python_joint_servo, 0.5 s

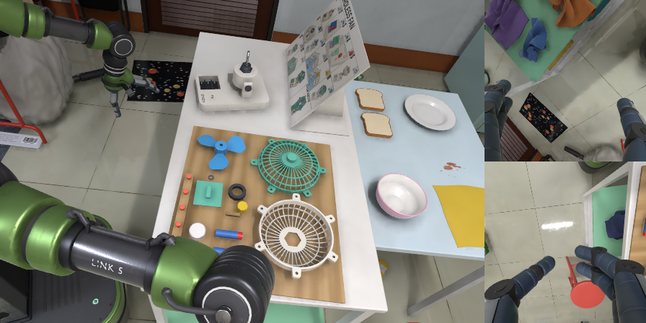R joints 36 12 86 -39 -89 -105, 426 -560 988, 0 1 -100, 39 92 1, 24, tips 0 -21 146, 12 20 146, -12 20 146. L joints 14 1 62 0 -80 1, 418 304 762, 37 11 -92, -89 -25 -39, 126, tips 0 75 145, 12 -74 147, -12 -74 147. Torso joints 816. Base. Camera 383 -594 1578, 28 55 -79, 94 -32 11
right.servo_j([0.623, 0.218, 1.503, -0.679, -1.552, -1.837])
right.gripper.move(0.024)
right.move_thumb(0.000, -0.021, 0.146)
right.move_index(0.012, 0.020, 0.146)
right.move_middle(-0.012, 0.020, 0.146)
left.servo_j([0.248, 0.011, 1.083, 0.005, -1.395, 0.023])
left.gripper.move(0.126)
left.move_thumb(0.000, 0.075, 0.145)
left.move_index(0.012, -0.074, 0.147)
left.move_middle(-0.012, -0.074, 0.147)
torso.move(0.816)
base.move(0.000, 0.000, 0.000)

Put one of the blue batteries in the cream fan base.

right.servo_j([0.620, 0.219, 1.503, -0.680, -1.553, -1.836])
right.gripper.move(0.025)
right.move_index(0.012, 0.021, 0.146)
right.move_middle(-0.012, 0.021, 0.146)
left.servo_j([0.249, 0.013, 1.080, 0.005, -1.395, 0.023])
base.move(0.045, 0.101, -0.002)
